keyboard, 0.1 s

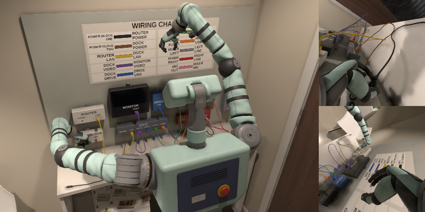R 52 301 1118, 13 84 53, -98 19 -6, 31, tips 13 17 105, 17 61 105, 4 61 105. L -417 831 1048, -9 96 27, -94 0 -33, 1, tips 16 -29 91, 17 -46 91, 6 -39 50. Base. Camera 921, 0 48 88, 100 -1 0

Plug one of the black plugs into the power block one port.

L> a1 r1 w1 x1 thumb 0 -1 0 index 0 1 0
